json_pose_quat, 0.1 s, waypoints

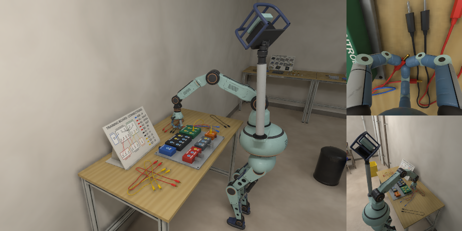R 568 150 838, -8 5 -100, 87 -48 -10, 9, tips 0 -15 132, 9 7 131, -8 8 132. Base. Camera -272 1586 1661, 48 -78 -39, -85 -53 0
{"arm": {"position": [0.568, 0.150, 0.838], "rotation": [0.043, -0.859, -0.509, 0.022], "gripper": 0.009, "thumb": [0.000, -0.015, 0.132], "index": [0.009, 0.007, 0.131], "middle": [-0.008, 0.008, 0.132]}, "base": [0.000, 0.000, 0.000]}

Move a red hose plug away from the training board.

{"arm": {"position": [0.568, 0.150, 0.866], "rotation": [0.042, -0.857, -0.512, 0.028], "gripper": 0.008, "thumb": [0.000, -0.012, 0.131], "index": [0.010, 0.006, 0.131], "middle": [-0.009, 0.006, 0.132]}}
